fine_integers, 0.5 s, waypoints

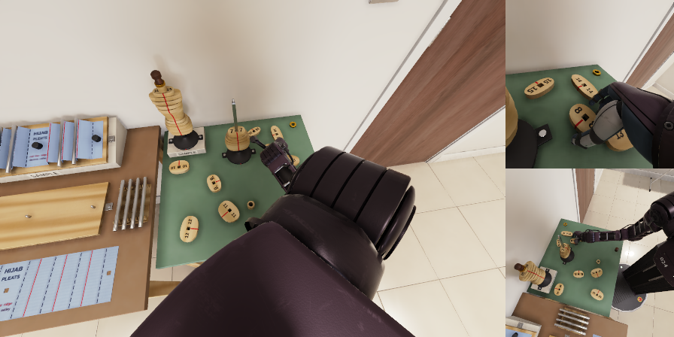R 339 -443 19, 42 -3 -91, -8 -100 0, 39, tips 13 3 105, 13 75 106, 5 36 62, -9 34 55, -18 33 50. Base. Head -49 61. Camera 93 -52 680, 32 -37 -87, -76 -65 0
33892,-44313,1891,30488,-1174,6707,3948,1290,340,10464,1304,7451,10563,527,3644,6249,-852,3422,5521,-1823,3319,4961,0,0,0,-8585,10579

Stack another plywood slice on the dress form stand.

33945,-44327,1256,30485,-1161,6711,2838,1295,1328,10414,1307,6402,10514,527,3653,6069,-852,3419,5422,-1839,3339,4925,-21,-8,-3,-8567,10581
